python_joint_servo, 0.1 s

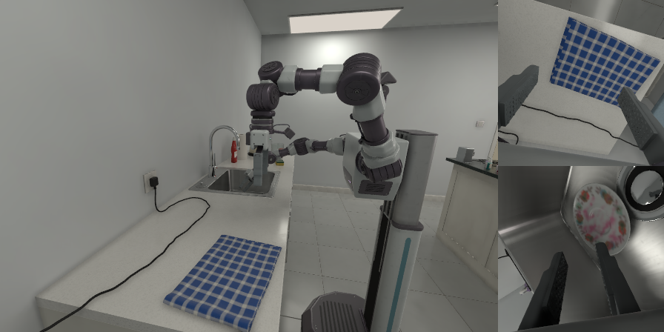R joints 80 48 -105 59 -21 31 -21, 704 -305 855, 49 58 -65, -41 -50 -76, 36. L joints -24 146 25 84 -84 50 112, 466 404 1188, 0 0 -100, 0 100 0, 104. Torso joints 692. Camera 367 1038 1387, 20 -94 -26, -98 -21 1
right.servo_j([1.400, 0.837, -1.838, 1.036, -0.371, 0.534, -0.375])
right.gripper.move(0.036)
left.servo_j([-0.422, 2.549, 0.442, 1.460, -1.460, 0.876, 1.952])
left.gripper.move(0.104)
torso.move(0.692)

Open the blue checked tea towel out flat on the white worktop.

right.servo_j([1.524, 0.864, -1.832, 1.114, -0.479, 0.515, -0.344])
